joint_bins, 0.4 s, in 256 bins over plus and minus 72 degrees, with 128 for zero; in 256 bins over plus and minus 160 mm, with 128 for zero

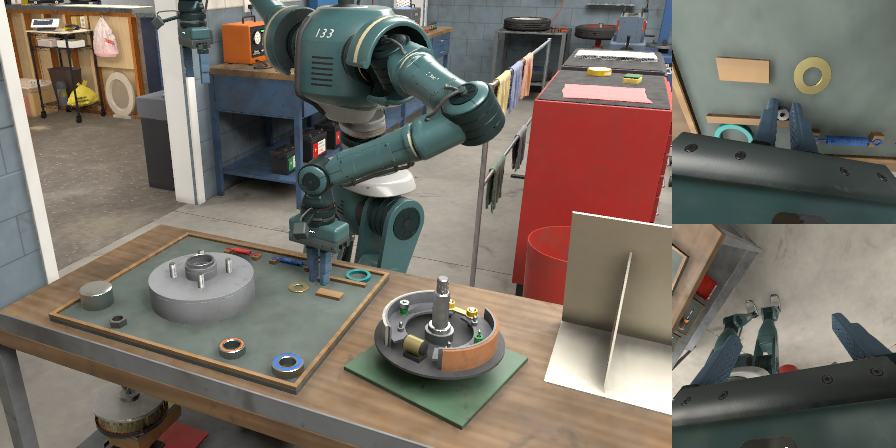R joints -4 123 21 131 -55 80 -135, 301 -287 1188, 0 0 -100, 0 -100 0, 110. L joints 57 80 -93 125 -117 65 77, 292 331 881, 0 0 -100, 43 -90 0, 15. Torso joints 487. Base. Camera 810 1270 1444, -47 -79 -39, -86 51 0

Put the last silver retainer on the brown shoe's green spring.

129 127 128 128 128 128 128 255 131 132 131 133 133 133 126 1 128 128 128 128
